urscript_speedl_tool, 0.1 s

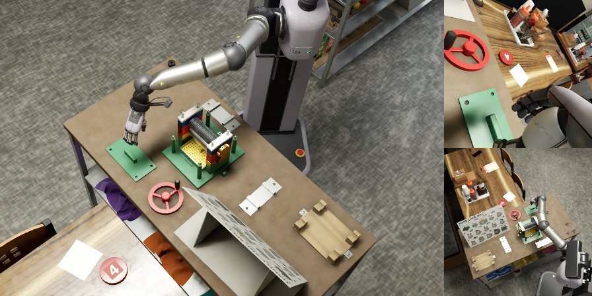R -192 1516 1022, 2 99 11, -42 11 -90, 44, tips 13 11 105, 18 67 106, 3 67 106, -11 68 102. Base. Camera 1646, 5 84 54, 100 -6 0

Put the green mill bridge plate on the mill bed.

speedl(in_tool([-0.047, 0.088, 0.111, 0.05, 0.14, 0.74]), a=5)
rq_move(115)
set_thumb([0.000, 0.000, 0.000])
set_index([0.000, 0.000, 0.000])
set_middle([0.000, 0.000, 0.000])
set_ring([0.000, 0.000, 0.000])
set_base([0.000, 0.000, 0.00])
